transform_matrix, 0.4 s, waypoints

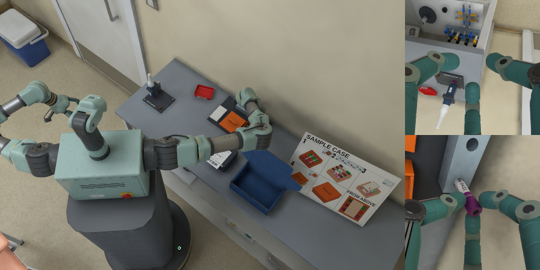R 455 -650 87, 28 -38 -88, 53 -70 47, 17, tips 0 -17 147, 14 8 147, -14 8 147. L 423 236 184, 12 -40 -91, 19 91 -38, 33, tips 0 25 147, 21 -12 146, -21 -12 146. Base. Camera -481 -303 1533, 49 -3 -87, -6 -100 1
right matrix: 0.798 0.534 0.280 0.455 0.603 -0.704 -0.376 -0.650 -0.004 0.469 -0.883 0.087; gripper: 0.017; thumb: 0.000 -0.017 0.147; index: 0.014 0.008 0.147; middle: -0.014 0.008 0.147
left matrix: -0.976 0.185 0.118 0.423 0.124 0.907 -0.403 0.236 -0.181 -0.378 -0.908 0.184; gripper: 0.033; thumb: 0.000 0.025 0.147; index: 0.021 -0.012 0.146; middle: -0.021 -0.012 0.146
base: 0.000 0.000 0.000

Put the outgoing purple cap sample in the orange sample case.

right matrix: 0.798 0.534 0.280 0.455 0.603 -0.704 -0.376 -0.650 -0.003 0.469 -0.883 0.087; gripper: 0.000; thumb: 0.000 -0.009 0.143; index: 0.003 0.002 0.141; middle: -0.004 0.003 0.141
left matrix: -0.976 0.185 0.118 0.423 0.124 0.907 -0.403 0.236 -0.181 -0.379 -0.908 0.184; gripper: 0.034; thumb: 0.000 0.025 0.146; index: 0.022 -0.012 0.147; middle: -0.021 -0.012 0.147
